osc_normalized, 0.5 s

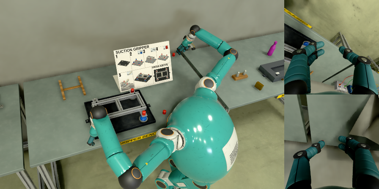R 420 -596 153, 30 -9 -95, 33 94 1, 35, tips 0 -27 146, 12 25 147, -12 26 147. L 381 417 198, 14 0 -99, 0 100 0, 38, tips 0 28 145, 12 -27 147, -12 -27 147. Base. Camera -143 887 1242, 36 -60 -72, -82 -56 6

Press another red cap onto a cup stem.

[0.520, -0.557, -0.172, 0.000, 0.000, 0.000, 0.45, 0.000, 0.000, 0.000, 0.000, 0.000, 0.000, 0.000, 0.000, 0.000, 0.000, 0.000, 0.000, 0.000, 0.000, 0.000, 0.40, 0.000, 0.000, 0.000, 0.000, 0.000, 0.000, 0.000, 0.000, 0.000, 0.000, 0.000, 0.000]
